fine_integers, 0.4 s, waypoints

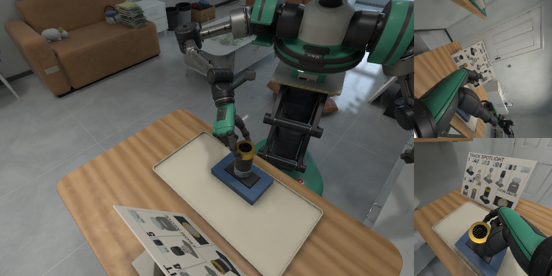R 543 -107 160, 1 58 -82, 100 -1 0, 38, tips 15 11 124, 15 83 125, 6 45 63, -10 43 56, -22 42 50. L 495 239 334, 12 -98 17, -95 -6 32, 96, tips 15 12 123, 21 -106 124, 4 -106 125, -13 -107 122, -28 -104 102. Base. Camera 991 11 667, -62 -33 -71, -44 90 -3
54313,-10690,16027,-18813,-18628,-5954,3827,1523,1080,12434,1492,8334,12514,614,4480,6266,-1047,4334,5561,-2204,4194,5042,49516,23904,33403,12660,-7943,11204,9600,1505,1196,12309,2112,-10564,12424,398,-10618,12530,-1256,-10691,12154,-2811,-10439,10221,0,0,0

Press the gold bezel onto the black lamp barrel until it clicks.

54252,-10660,17255,-18809,-18630,-5960,4273,1523,780,12434,1492,8634,12514,614,4380,6566,-1047,4234,5761,-2204,4094,5142,49519,23895,33410,12661,-7944,11204,9600,1504,1196,12310,2112,-10563,12425,399,-10616,12531,-1257,-10692,12153,-2812,-10438,10222,-23,-1,0
